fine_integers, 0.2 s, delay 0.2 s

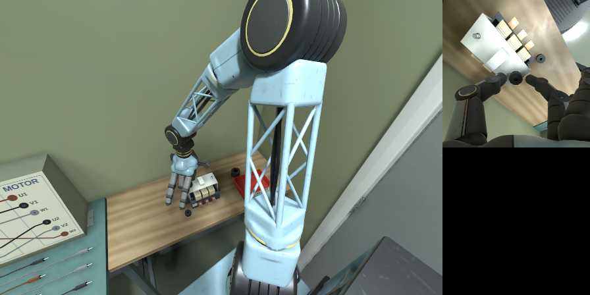R 518 -46 976, 1 0 -100, -58 81 0, 38, tips 0 -32 176, 30 124 157, 0 30 178, -30 124 157. Camera 8 154 1648, 61 -44 -66, -59 -81 0
51810,-4566,97645,-9582,29855,41,3814,0,-3193,17555,3034,12432,15710,0,2951,17806,-3034,12437,15729

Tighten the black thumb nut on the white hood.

51796,-4573,97373,-20175,24006,-43,3779,0,-3167,17552,3034,12409,15765,0,2988,17798,-3034,12402,15747
